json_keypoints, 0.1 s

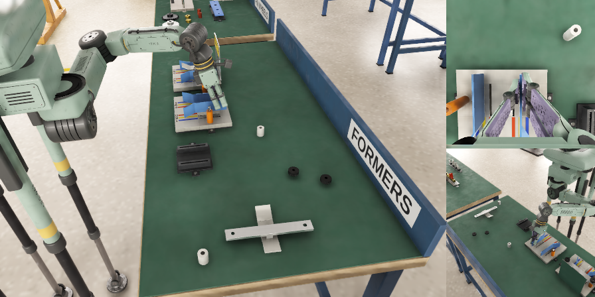R 664 171 67, 28 -2 -96, -8 -100 0, 3. Base. Camera 478 -838 687, 14 77 -63, 98 -21 -4
{"arm": {"points": [629.9, 173.6, 181.7, 664.7, 182.5, 66.6, 662.8, 159.3, 66.6]}, "base": [0.0, 0.0, 0.000]}

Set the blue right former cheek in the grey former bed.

{"arm": {"points": [630.0, 173.9, 176.8, 664.5, 181.2, 61.6, 662.9, 161.2, 61.6]}, "base": [0.0, -0.2, 0.000]}
